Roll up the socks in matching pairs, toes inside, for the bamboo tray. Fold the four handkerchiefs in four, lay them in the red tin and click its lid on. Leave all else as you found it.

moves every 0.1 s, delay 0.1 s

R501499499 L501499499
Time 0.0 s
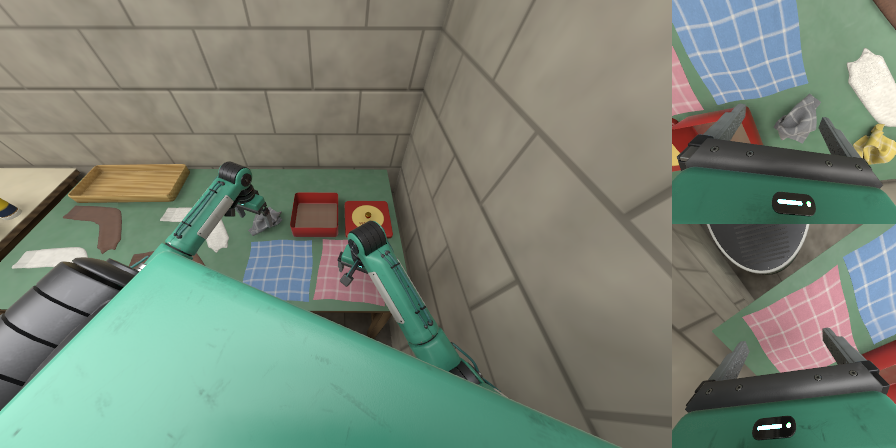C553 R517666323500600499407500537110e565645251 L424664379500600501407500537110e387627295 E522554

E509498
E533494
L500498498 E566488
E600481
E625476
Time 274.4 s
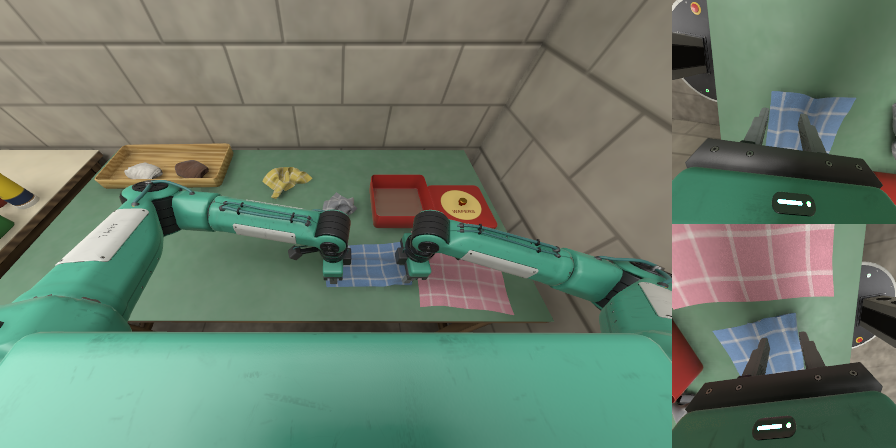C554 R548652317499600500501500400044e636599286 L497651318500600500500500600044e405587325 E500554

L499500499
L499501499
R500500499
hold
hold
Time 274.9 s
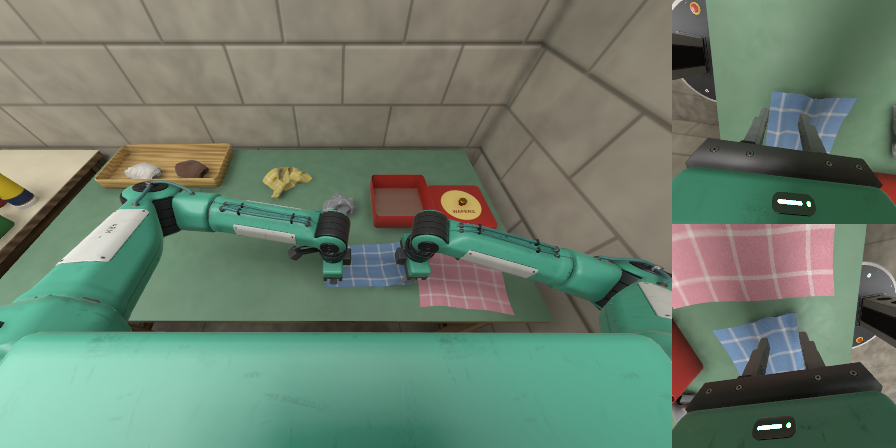C554 R548652317499600500501500400044e636599286 L497651318500600500500500600044e405588325 E500554

R499499500
R499502500 L499501499
R499506500 L499506499
R500511500500500500497 L499511498500500501497
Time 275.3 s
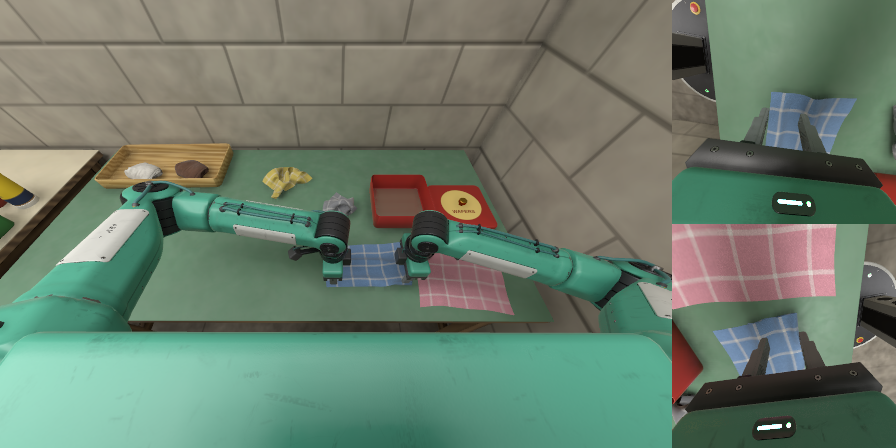C554 R549653318499600500501500400044e636599286 L497652318500600500500500600044e405588325 E500554

R500514501 L498514498
R500514501 L498514499500500500500
R500512501 L498512499
R500508500 L499508498
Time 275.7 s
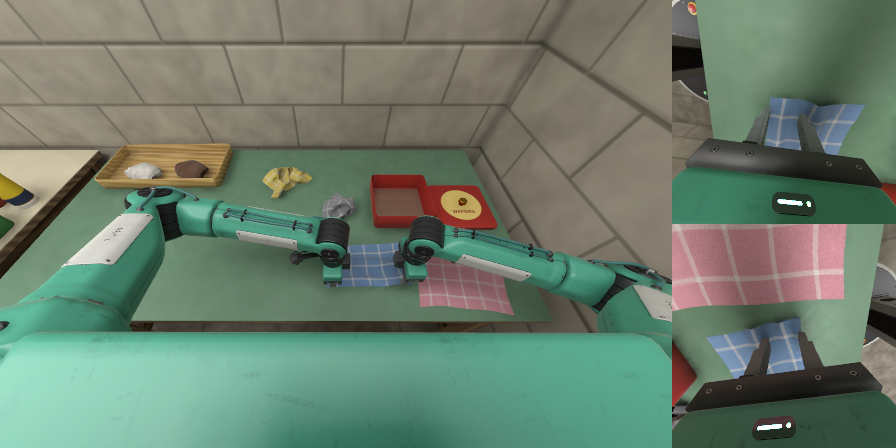C554 R549659318499600500501500400041e636601285 L497658317500600500500500600041e406591324 E500554

hold
hold
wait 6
R499500499 L500500499
R499502499 L500502499
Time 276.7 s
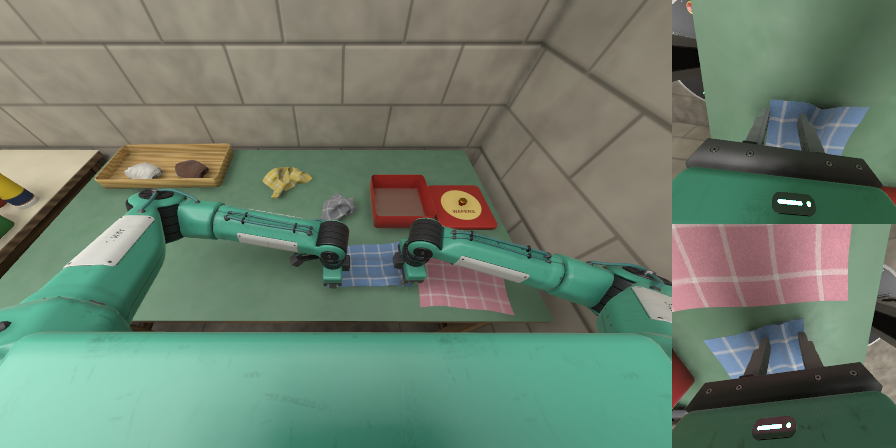C554 R549660318499600500501500400041e636601284 L497659317500600500500500600041e406592323 E500554

R500502499 L499503499
R500502499 L499502499
R499502499500500499497 L499502499
R499502499 L499502499
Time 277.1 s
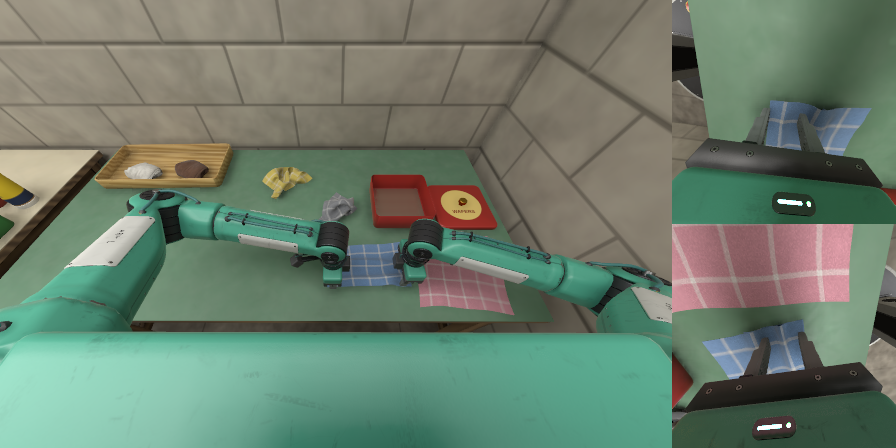C554 R549661318499600500501500400041e636602284 L497660317500600500500500600041e406592323 E500554

R499502500 L499502499
R500502500 L500502500
R500503499 L500503499
R500502499500500500497 L500503499500500500494
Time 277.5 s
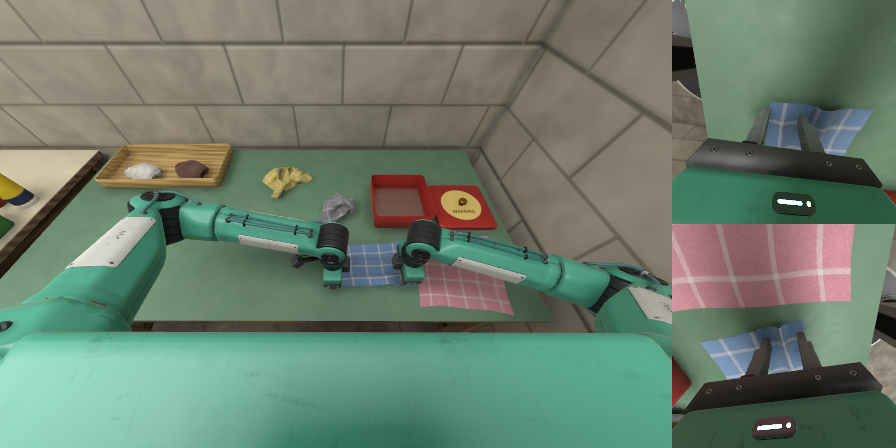C554 R549662319500600500501500400038e635602285 L497661317500600500500500600041e406593323 E500554

L499503499
R500502500500500500497
L499502499
R500502500501500500497 L499502499499500500495
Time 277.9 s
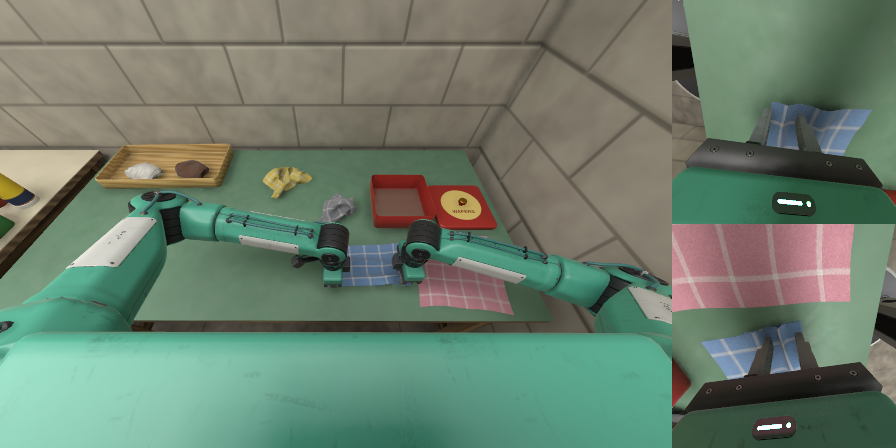C554 R549662319500600500501500400033e635602285 L497661318500600500500500600035e406593323 E500554

hold
hold
R500501499
R500502499500500500495 L499502498500500500495
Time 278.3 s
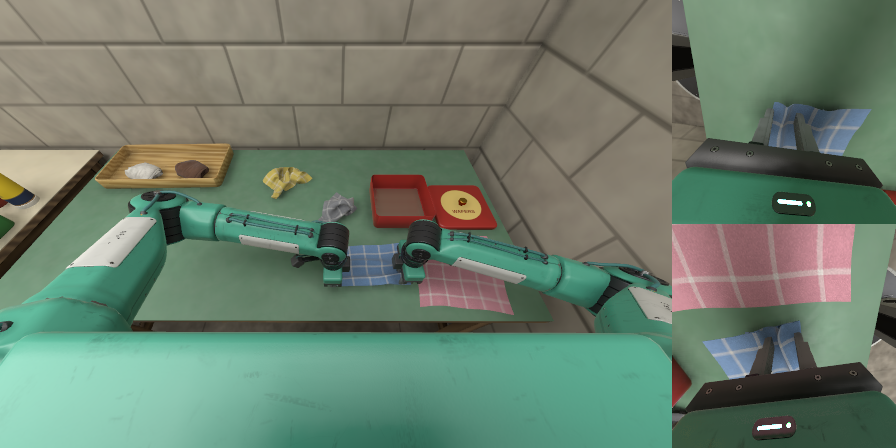C554 R549662319500600500501500400030e635602285 L497661318500600500500500600031e406593323 E500554

hold
R500501499500500500497 L499502498499500500497
hold
R500502499500500500497 L499502498500500500496
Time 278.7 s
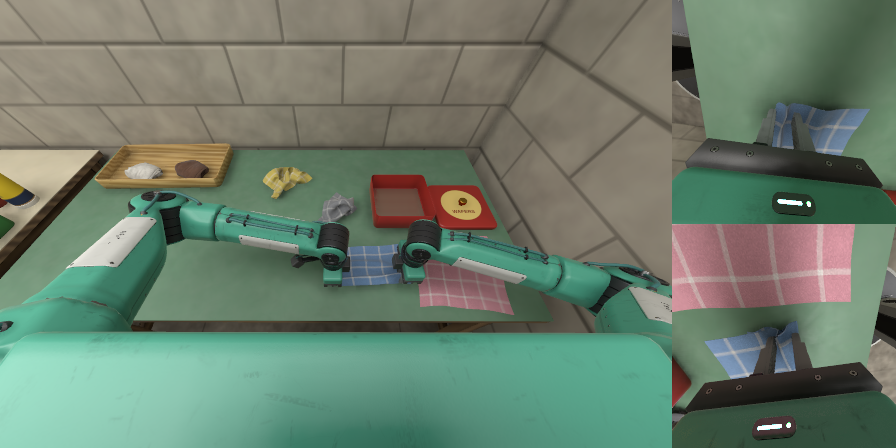C554 R549662319500600500501500400023e635602285 L497661318500600500500500600024e406593323 E500554

hold
R500502499500500500497
hold
R500502499500500500497 L499502499499500500495
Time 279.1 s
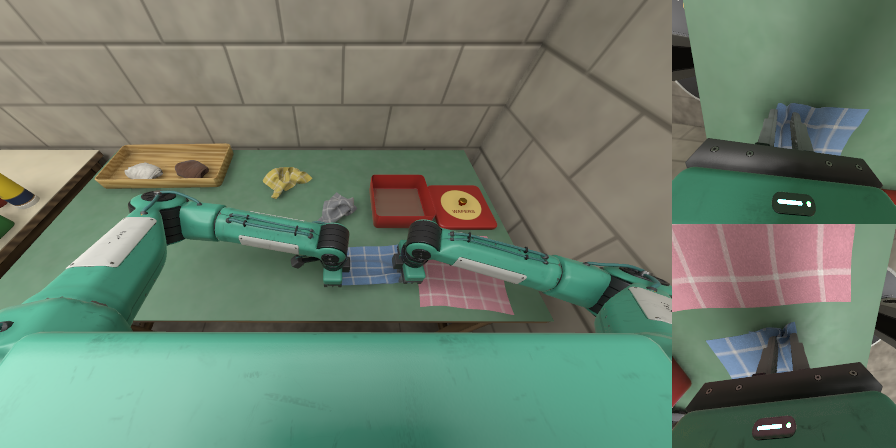C554 R549662319500600500501500400018e635602284 L497661317500600501500499600020e406593323 E500554

hold
R499502499500500500497
hold
R500502499500500500496 L499502499500500500494
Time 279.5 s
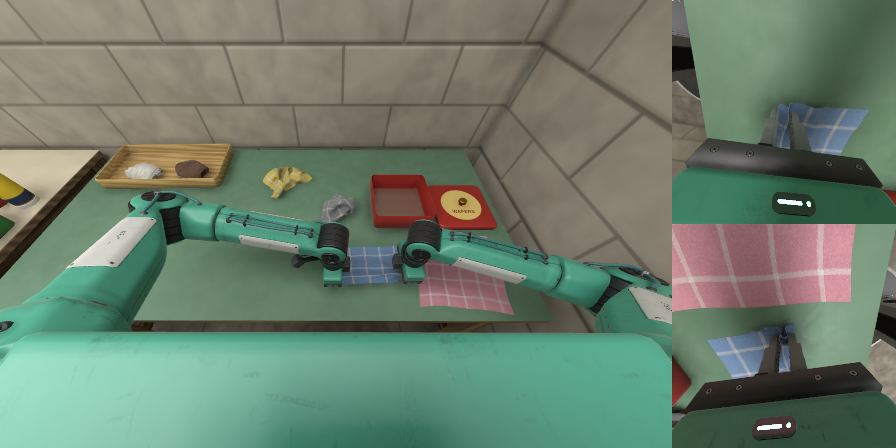C554 R549662319500600500501500400014e635602285 L497661317499600500500500600016e406593323 E500554

hold
hold
hold
R500502499500501500494 L499502499500500500495
R500502499500501500494 L499502499500500500495
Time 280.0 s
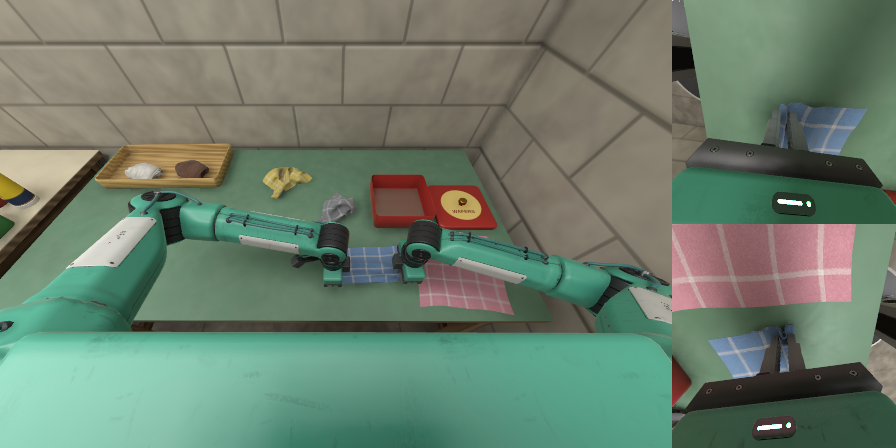C554 R549662319500600500501500400009e635602285 L497661317500600500500500600004e406593323 E500554

R500502499500500500495
R500502499500500500495
hold
hold
hold
hold
hold
hold
hold
hold
hold
hold
hold
hold
L499503499
hold
L499502499
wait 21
L499503499
hold
L499502499
hold
hold
hold
hold
hold
hold
hold
hold
hold
hold
hold
hold
hold
R500496499 L499497499
R499490499 L499491499
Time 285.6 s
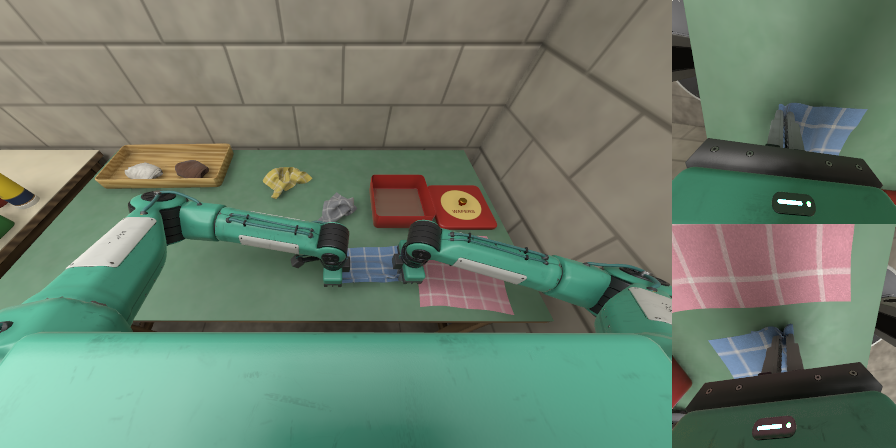C554 R549662319500600500501500400008e635602284 L497661317500600500500500600004e406593323 E500554

R499483500 L500483499500500500495
R499479499 L500478499
R499476499 L500476499
R499476499 L500476499
